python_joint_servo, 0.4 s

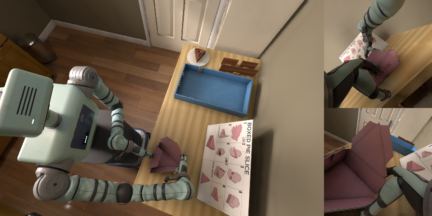R joints 50 14 -5 61 96 -118 -2, 533 -112 33, -34 7 -94, 38 92 -7, 81, tips 13 -11 102, 17 95 100, 4 95 102. L joints 15 -1 -60 115 -5 -101 78, 350 -79 38, 34 -6 -94, -92 18 -34, 51, tips 12 -7 105, 18 -71 105, 3 -71 105. Torso joints 288. Base. Camera 505 -107 971, -10 33 -94, 99 11 -6
right.servo_j([0.876, 0.240, -0.091, 1.060, 1.668, -2.053, -0.032])
right.gripper.move(0.081)
right.move_thumb(0.013, -0.011, 0.102)
right.move_index(0.017, 0.095, 0.100)
right.move_middle(0.004, 0.095, 0.102)
left.servo_j([0.267, -0.023, -1.044, 2.003, -0.088, -1.760, 1.366])
left.gripper.move(0.051)
left.move_thumb(0.012, -0.007, 0.105)
left.move_index(0.018, -0.071, 0.105)
left.move_middle(0.003, -0.071, 0.105)
torso.move(0.288)
base.move(0.000, 0.000, 0.000)

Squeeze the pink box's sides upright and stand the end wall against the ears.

right.servo_j([0.874, 0.239, -0.092, 1.061, 1.667, -2.052, -0.034])
right.move_thumb(0.013, -0.010, 0.103)
right.move_index(0.017, 0.092, 0.102)
right.move_middle(0.004, 0.094, 0.103)
left.servo_j([0.267, -0.024, -1.043, 2.002, -0.087, -1.760, 1.366])
left.move_thumb(0.012, -0.008, 0.105)
left.move_middle(0.003, -0.072, 0.105)
